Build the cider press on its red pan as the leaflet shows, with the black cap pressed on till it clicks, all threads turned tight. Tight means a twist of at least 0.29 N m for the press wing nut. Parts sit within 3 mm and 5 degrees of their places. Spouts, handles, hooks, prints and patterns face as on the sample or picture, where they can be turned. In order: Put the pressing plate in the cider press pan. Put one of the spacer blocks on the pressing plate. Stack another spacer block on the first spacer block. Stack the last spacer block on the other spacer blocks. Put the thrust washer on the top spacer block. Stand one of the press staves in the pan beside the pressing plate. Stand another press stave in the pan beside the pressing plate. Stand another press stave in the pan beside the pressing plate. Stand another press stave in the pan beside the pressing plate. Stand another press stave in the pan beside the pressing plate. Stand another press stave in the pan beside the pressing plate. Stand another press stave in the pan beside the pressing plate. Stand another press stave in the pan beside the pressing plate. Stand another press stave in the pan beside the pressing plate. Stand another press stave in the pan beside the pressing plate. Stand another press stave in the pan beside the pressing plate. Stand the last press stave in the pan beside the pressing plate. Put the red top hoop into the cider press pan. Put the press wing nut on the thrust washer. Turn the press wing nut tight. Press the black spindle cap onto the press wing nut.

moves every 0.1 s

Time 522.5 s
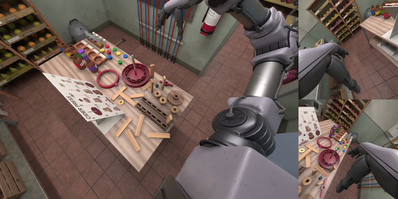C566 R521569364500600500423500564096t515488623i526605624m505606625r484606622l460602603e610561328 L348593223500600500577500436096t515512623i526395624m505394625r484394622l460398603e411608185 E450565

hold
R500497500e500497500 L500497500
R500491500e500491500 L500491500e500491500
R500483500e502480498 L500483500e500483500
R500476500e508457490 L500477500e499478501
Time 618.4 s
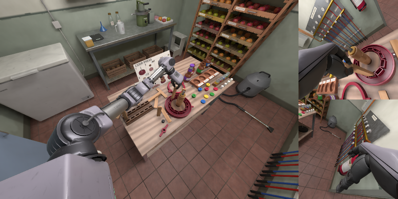C554 R605571158500600500591500541096t515488623i526605624m505606625r484606622l460602603e534563094 L554647389518598511420508560001t515465625i521444626m505455563r488457556l472460551e476615341 E565554

L500504500
L499506499
L499506499
L500505500
L500505500501500499500
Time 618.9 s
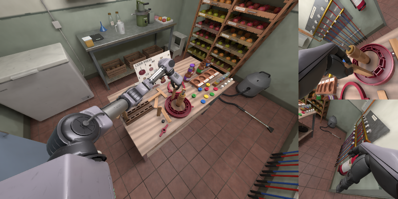C554 R605571158500600500591500541096t515488623i526605624m505606625r484606622l460602603e534563094 L553650389518598511420508560001t515465625i521444626m505455563r488457556l472460551e476616340 E565554

L500505500
L499506500
L500506500
L500506500
L500505500
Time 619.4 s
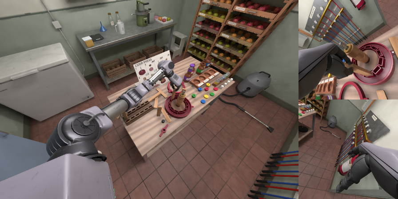C554 R605571158500600500591500541096t515488623i526605624m505606625r484606622l460602603e534563094 L553653389519597512420509560001t515465625i521444626m505455563r488457556l472460551e476618340 E565554

L500505500
hold
L500501500
hold
hold
Lt501495499i499504499
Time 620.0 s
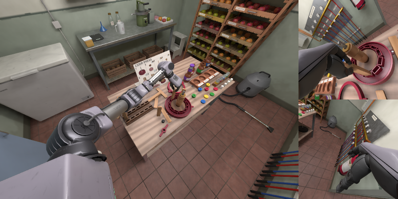C554 R605571158500600500591500541096t515488623i526605624m505606625r484606622l460602603e534563094 L553655389519597512420509560001t515465625i521444626m505455563r488457556l472460551e475618339 E565554

Lt499500500i500501500
Lt500501500i500499500
hold
Lt501501500
Li500499500
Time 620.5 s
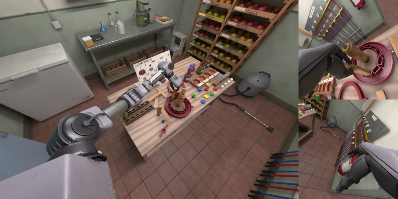C554 R605571158500600500591500541096t515488623i526605624m505606625r484606622l460602603e534563094 L553655389519597512420509560003t514467625i521442626m505455563r488457556l472460551e475618339 E565554

Lt500505500i500495500m500500501
Lt500507500i501492500m500501505r500502504l500502504
Lm500500506r500503506l501503505
Lt500502500m500500506r500503507l501502506
Lm500500506r500501506l500501505
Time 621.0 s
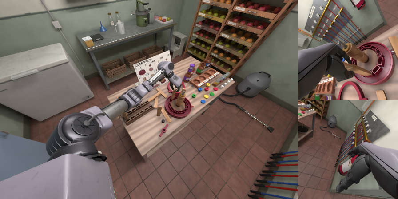C554 R605571158500600500591500541096t515488623i526605624m505606625r484606622l460602603e534563094 L553655389519597512420509560014t515474625i522434626m505456569r489460562l473462556e475618339 E565554

Lm500501505
hold
Lr500500501
hold
hold
L500495500499499500500
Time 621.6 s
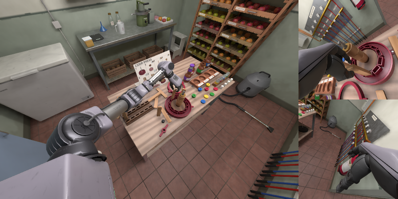C554 R605571158500600500591500541096t515488623i526605624m505606625r484606622l460602603e534563094 L553655389519597512420509560013t515473625i522434626m505457574r489460566l473463559e475618339 E565554

L500486500499498500500
L500481500498494500500
L499483500496488499500
L498487499494484499500
L497490498493483499500
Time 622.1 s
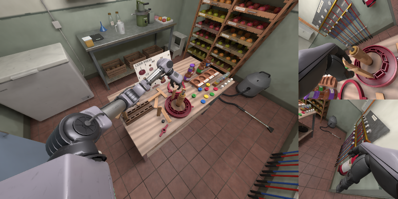C554 R605571158500600500591500541096t515488623i526605624m505606625r484606622l460602603e534563094 L553647389518598509412512545013t515473625i522434626m505457574r489460566l473463559e470619341 E565554

L496491496494483498500
L495492495494483498500
L494495494493483498500
L493496493493482498500
L491498491494483498500
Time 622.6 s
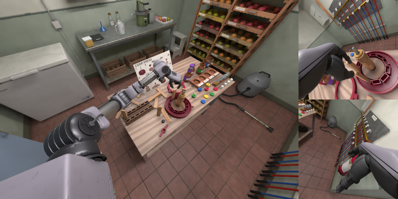C554 R605571158500600500591500541096t515488623i526605624m505606625r484606622l460602603e534563094 L550643386519598503403519513013t515473625i522434626m505457574r489460566l473463559e457623341 E565554

L491499490494483498500
L490501490493483498500
L490501489493483498500
L490501489493483499500
L489501489493482499500
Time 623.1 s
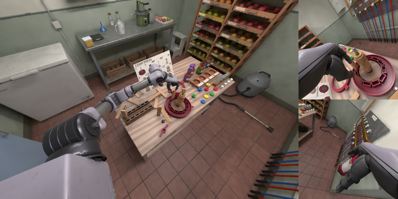C554 R605571158500600500591500541096t515488623i526605624m505606625r484606622l460602603e534563094 L545643380522598498405521479013t515473625i522434626m505457574r489460566l473463559e443625339 E565554

L489501489494483498500
L489501489494483498500
L490501489493483498500
L490501489493483498500
L489501489493482499500
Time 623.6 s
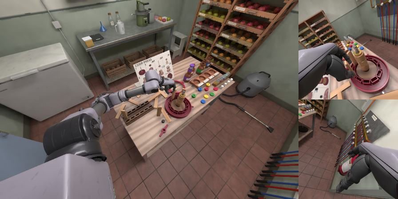C554 R605571158500600500591500541096t515488623i526605624m505606625r484606622l460602603e534563094 L539643374527596494417520447013t515473625i522434626m505457574r489460566l473463559e432625337 E565554

L489502489493482499500
L489502488494483499500
L488502487494483499500
L488501486494483498500
L487502486495482498500
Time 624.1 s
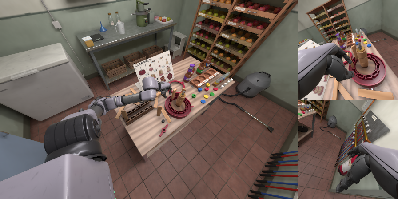C554 R605571158500600500591500541096t515488623i526605624m505606625r484606622l460602603e534563094 L533644367532595493440514421013t515473625i522434626m505457574r489460566l473463559e426628332 E565554

L487502486495482498500
L487501485495483498500
L487501485495483498500
L487501486494483499500
L487502486494483499500
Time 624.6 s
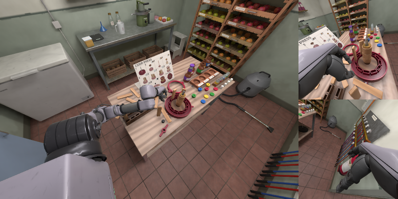C554 R605571158500600500591500541096t515488623i526605624m505606625r484606622l460602603e534563094 L526645359537593495470507405013t515473625i522434626m505457574r489460566l473463559e427637322 E565554

L487502487495483499500
L489504486495483498500
L490505488495483498500
L491508490494482499500
L493509492495483499500
